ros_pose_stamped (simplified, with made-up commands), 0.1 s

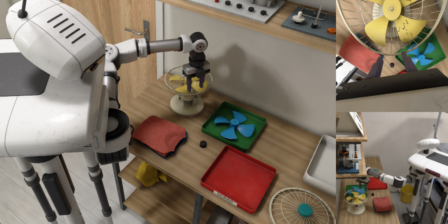R 573 416 206, 1 -1 -100, 93 37 1, 52. Base. Camera 375 -646 1059, 5 73 -69, 100 -7 0
pose: {position: {x: 0.5729, y: 0.4159, z: 0.2064}, orientation: {x: 0.563, y: 0.826, z: -0.002, w: 0.007}}
gripper: {position: 0.0516}
base: {forward: 0.0000, left: 0.0000, turn_left: 0.000}

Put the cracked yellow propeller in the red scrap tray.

pose: {position: {x: 0.5657, y: 0.4700, z: 0.2065}, orientation: {x: 0.574, y: 0.819, z: 0.003, w: 0.004}}
